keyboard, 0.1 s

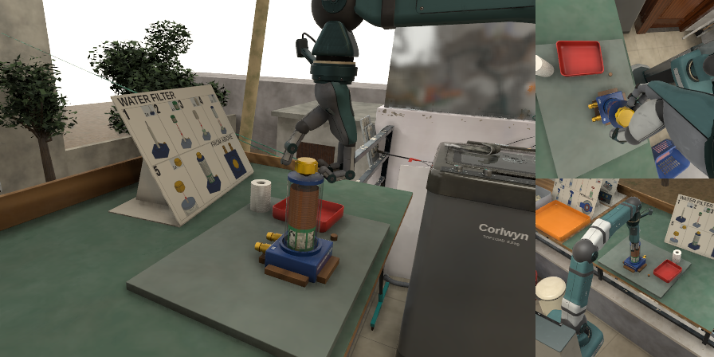R 59 162 539, -60 80 -6, 79 60 8, 37, tips 15 22 125, 23 72 95, 4 75 100. Base. Camera 351, 1 32 95, 100 -4 0

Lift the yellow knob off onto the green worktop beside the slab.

-
